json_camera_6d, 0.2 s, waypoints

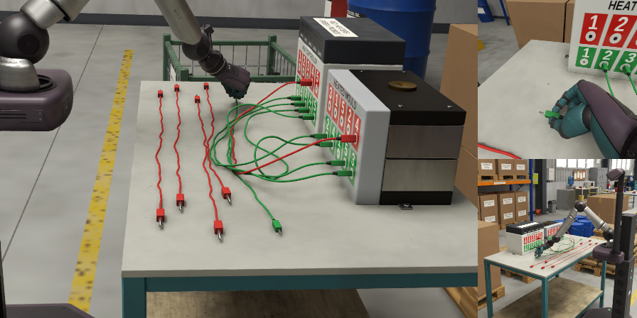R -10 -190 2029, -5 56 83, 100 4 4, 0, tips 16 36 123, 17 57 124, 7 44 63, -10 42 56, -22 42 51. Base. Camera 574, 5 -93 -36
{"arm": {"position": [-0.010, -0.190, 2.029], "rotation": [0.013, -0.826, 0.563, 0.998, 0.041, 0.037], "gripper": 0.000, "thumb": [0.016, 0.036, 0.123], "index": [0.017, 0.057, 0.124], "middle": [0.007, 0.044, 0.063], "ring": [-0.010, 0.042, 0.056], "little": [-0.022, 0.042, 0.051]}, "base": [0.000, 0.000, 0.000]}

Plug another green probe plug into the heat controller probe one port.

{"arm": {"position": [-0.006, -0.223, 2.007], "rotation": [0.169, -0.822, 0.544, 0.985, 0.130, -0.110], "gripper": 0.000, "thumb": [0.017, 0.041, 0.121], "index": [0.017, 0.052, 0.122], "middle": [0.007, 0.045, 0.062], "ring": [-0.010, 0.043, 0.055], "little": [-0.021, 0.042, 0.051]}, "base": [0.000, 0.000, 0.000]}
